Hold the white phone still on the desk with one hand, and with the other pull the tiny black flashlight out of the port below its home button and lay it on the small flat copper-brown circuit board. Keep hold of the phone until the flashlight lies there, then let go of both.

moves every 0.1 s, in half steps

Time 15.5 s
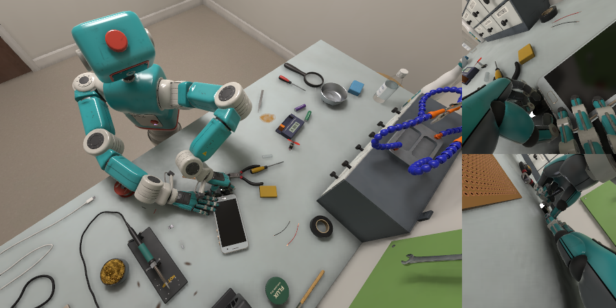C561 R481663301535593494592464487024t537569549i518598559m503606561r487599559l474581557e411637337 L500656307509593466403501476012t511484572i511454573m504471549r493473544l486474539e506607356

R497520503i498481517r499492510
Rm499476521 Li499499500
Ri498480518m499475521
Ri497480518m499474521r500492510 Lt500495500i500505500
Ri497479518m498474521r500491510 Li500504501
Rm498474521r500491510 Li500504500
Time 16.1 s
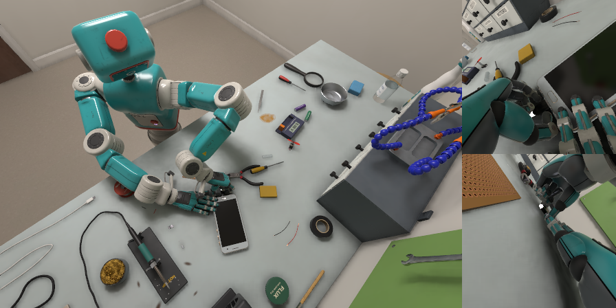C561 R481663301536593494592464487023t537569549i518598560m503605563r487599560l474581557e412637337 L500656307509593466403501476008t511481572i511457573m504471549r493473544l486474539e506607356

Ri497478518m498474521r500490511 Li501505500
Rr500489511
Rr500489512 Lt500502501i501504501
R497522503m498476519r501488512 Lt500498499i500503498m500500499
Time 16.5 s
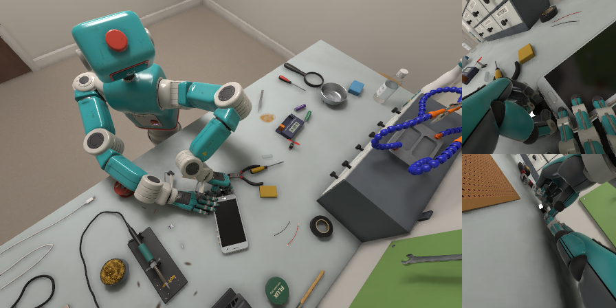C561 R482663301536593494592463487022t537569549i518597561m503604563r487598561l474581557e412637337 L500656307509593466403501476004t512480572i512461573m504472549r493473544l486474539e506607355

Rm498475519r501488512 Lt501489495i502511493m500500498r500500498l500500499
R496522504i497478517r501487513 Lt503481488i504517486l500500498
R496522504i497478517m498476519r501486513 Lt502482490i504515488m500500498
Rr501486513 Lt501486494i502512493m500500498r500500498
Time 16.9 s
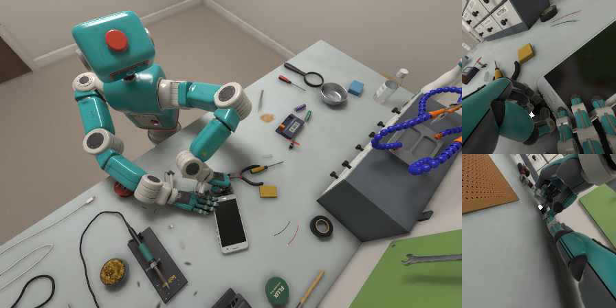C561 R482662301536593494592463487021t537569549i518596562m503603564r488597562l474581557e411637337 L500656307509594466403501476001t512478571i512463571m504472547r493473542l486474538e506607355

Rr501486513 Lt501491496i502508496m500500498l500500498
R494522503r501485514 Lm500500498r500500498
Lm500500498r500500498
L500500500i502509495m500500498l500500498
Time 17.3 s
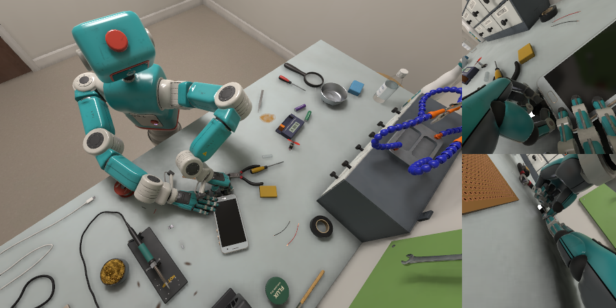C561 R482662301536593494592464487021t537569549i518596562m503603565r488597563l474581557e411637337 L500656307509593466403501476002t512478571i512462572m504471545r493473540l486474536e506607355

R496522504
Rr502486513 L500504500m500500498r500500498
Rm498476518r502486513 L501506501
L499506504t501490496i502510495r500499499l500499499
R496522502 L499506507t501487494i502512493m500499499r500499499
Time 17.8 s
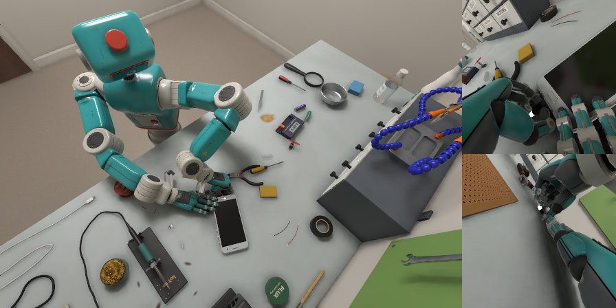C561 R482662302536593494592464487021t537569549i518596563m503603565r488597563l474581557e412636337 L500656307509593465403501476002t512478571i512463572m504471542r493473538l486474534e506607355

Rr502485513 L499506510t501485493i503513492
L499506510t501483491i503515490r500499499l500499500
Lt500481489i503517488
L499506507t500480486i504518486
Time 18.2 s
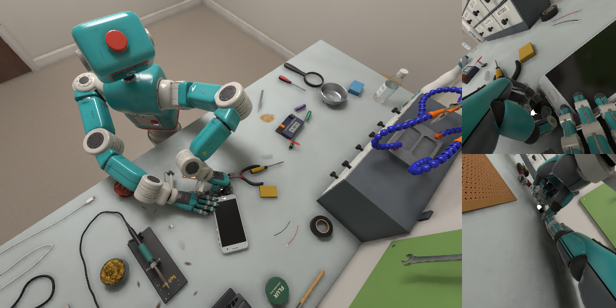C561 R482662301536593494592464487020t537569549i519595563m504602566r489596564l474581557e412636337 L500656308509593465403501476002t514478571i513463571m504470542r494472537l485473534e506607356

R494520506r501485512
hold
Ri496481515
Rr501485512
hold
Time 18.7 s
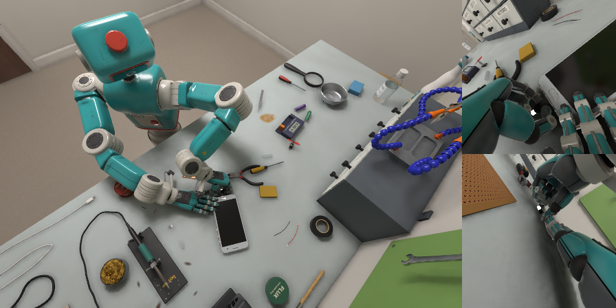C561 R482662301536593494592464487020t537569549i518595564m503602566r488595564l474581557e411636337 L500656308509593465403501476001t515477571i513463571m504470542r494472537l485473534e506607356

L500506508
Li504517487
Ri496482514 Lt499481487i504517488
hold
Rm497478517 Lt498482488i503516489
L499506507
